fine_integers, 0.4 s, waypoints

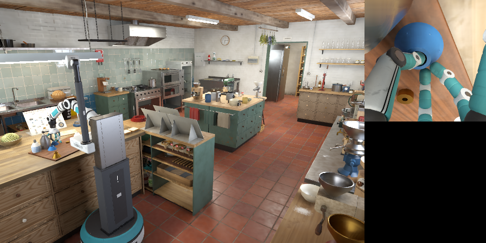R 742 104 50, 0 0 -100, 34 -94 0, 13, tips 0 -14 146, 113 -36 129, 9 12 147, -9 12 147, -112 -37 130. Base. Camera -1758 1084 975, 59 -75 -30, -78 -62 0
74198,10386,4981,-30939,-5439,-30,1317,0,-1419,14617,11261,-3647,12945,894,1197,14662,-875,1172,14662,-11213,-3650,12986,0,0,0

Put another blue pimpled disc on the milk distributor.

74191,10387,4988,-30939,-5439,-26,0,0,-745,14342,11061,-3548,13145,470,627,14393,-455,617,14403,-11034,-3558,13166,-20,3,-1
